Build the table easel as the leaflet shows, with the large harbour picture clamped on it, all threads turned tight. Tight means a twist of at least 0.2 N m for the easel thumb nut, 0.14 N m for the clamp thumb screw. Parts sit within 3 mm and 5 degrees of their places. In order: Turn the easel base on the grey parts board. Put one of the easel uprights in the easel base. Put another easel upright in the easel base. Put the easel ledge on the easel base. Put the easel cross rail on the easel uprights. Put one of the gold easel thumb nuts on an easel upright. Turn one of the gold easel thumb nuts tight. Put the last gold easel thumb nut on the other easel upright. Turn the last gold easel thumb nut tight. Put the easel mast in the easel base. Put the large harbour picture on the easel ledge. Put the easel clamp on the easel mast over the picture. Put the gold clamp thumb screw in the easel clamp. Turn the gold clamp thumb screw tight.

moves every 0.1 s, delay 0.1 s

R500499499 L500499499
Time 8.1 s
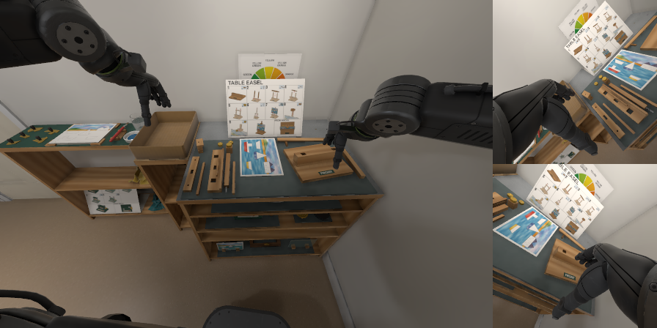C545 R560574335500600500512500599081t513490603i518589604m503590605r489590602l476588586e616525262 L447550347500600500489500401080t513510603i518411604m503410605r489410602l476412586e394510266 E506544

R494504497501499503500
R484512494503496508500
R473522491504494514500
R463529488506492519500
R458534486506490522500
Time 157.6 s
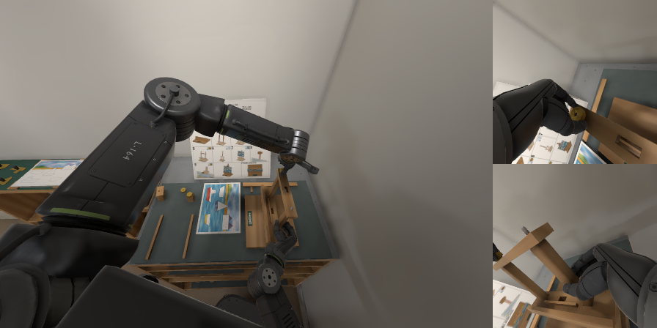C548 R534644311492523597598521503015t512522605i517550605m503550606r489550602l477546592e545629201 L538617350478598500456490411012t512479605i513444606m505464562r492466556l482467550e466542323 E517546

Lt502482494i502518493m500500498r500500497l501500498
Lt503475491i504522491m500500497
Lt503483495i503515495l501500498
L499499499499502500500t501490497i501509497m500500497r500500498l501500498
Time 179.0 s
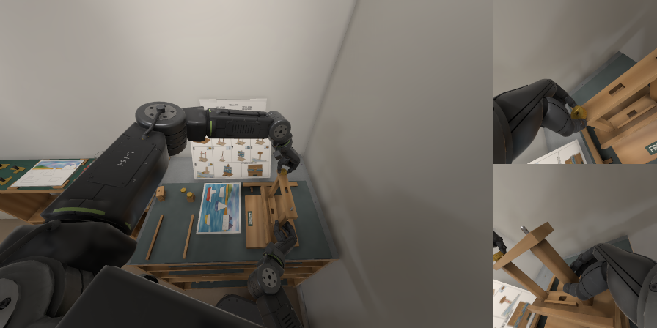C548 R534644311492523597598521503015t512523605i519550605m504551605r489551602l477546592e545629201 L537617350477597500403477506010t514476604i512445605m506462553r492465548l482465543e458555325 E517546

L500500498492535499500
L500499498494526499500t500484495i503517494r500499499
Lt500494499i501506499r500499500
L499499498499504500500t500501500i500499500r500501500
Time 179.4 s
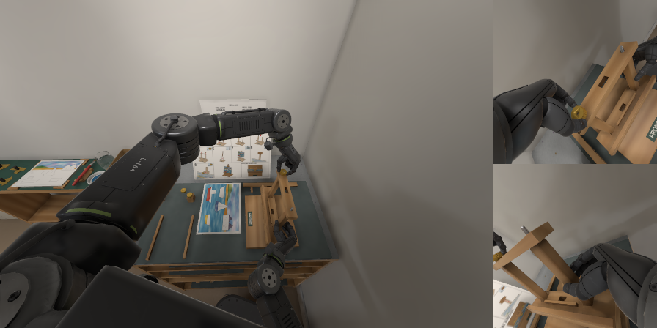C548 R534644311492523597598521503015t512523605i519550605m504551605r489551602l477546592e545629201 L537617350478598499410480538011t514477604i512444605m506462553r492464547l482465543e464560324 E517546

Rt502523492 L499500499504484501500t500501500i500499500r500501500e489492502
L499500499509464501500t500501500i500498500
L500500499512448501500t500502500i500498500
L500498498514440500500t500505500i500495500m500500502r500500501l500500501
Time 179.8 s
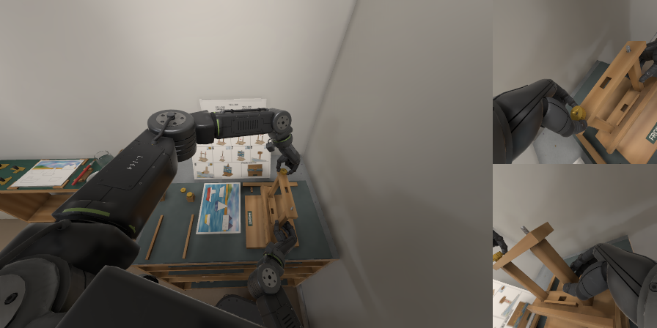C548 R534643311492523597598521503015t513523605i519550605m504551605r489551602l477546592e545629201 L537617350476597500403476502015t513479605i512441606m506462553r492465547l482465543e459555325 E517546

L500498498514438499500t500505500i500494500m500501505r500501503l500501503e493459498
L501498497515437498500i501496500m500502506l500501502
L501499498515437498500i500499500m500501506r500501505l501501504
L501499498515438498500t499496500i500505500m500500505r500500506l501501505
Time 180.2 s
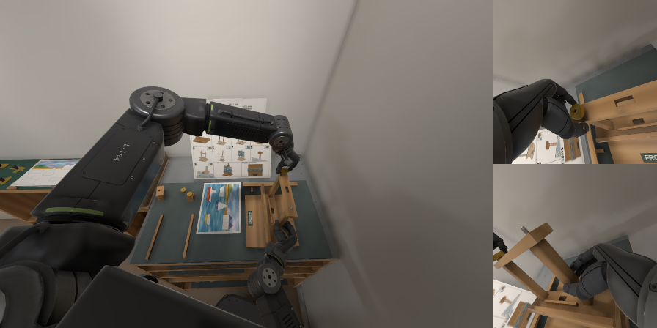C548 R534643311492523597598521503015t513523605i519550605m504551605r489551602l477546592e545629201 L537617350476597499419480446021t513484605i513436606m506464559r492466551l482466546e459544325 E517546

L501498500513448499500t500494500i500506500
L501498500510460499500i500507500
L501498500506475500500t500495500i500507500
L500499499t499496500i500507500
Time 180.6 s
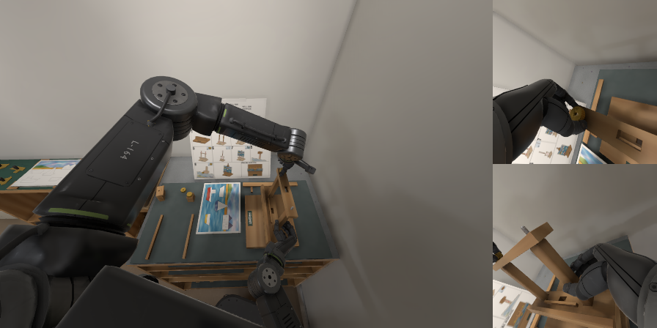C548 R534643312492523597598521503015t513523605i519550605m504551605r489551602l477546592e545629201 L537616350478598499454489412012t513478605i512442606m506463562r492466556l482467550e466541323 E517546

Lt500499500i501504499
Lt501491497i502511496m500500499r500500499l500500499
Lt502482494i503519493m500500497r500500497l500500498
Lt503477491i503523491
